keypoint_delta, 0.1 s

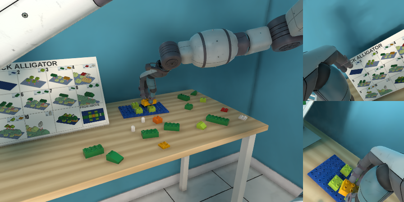R -11 380 995, -3 100 3, -53 -4 85, 25, tips 21 35 153, 30 81 155, 6 81 154. L -412 65 672, 0 100 0, 53 0 -85, 119, tips 21 14 152, 30 -130 154, 6 -130 154. Base. Camera 1199, 0 37 93, 100 -1 0

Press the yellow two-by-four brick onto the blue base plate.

R530504540491499513514500492t503530490i499480494m500491497 L500501500500499500500499500 B500500500
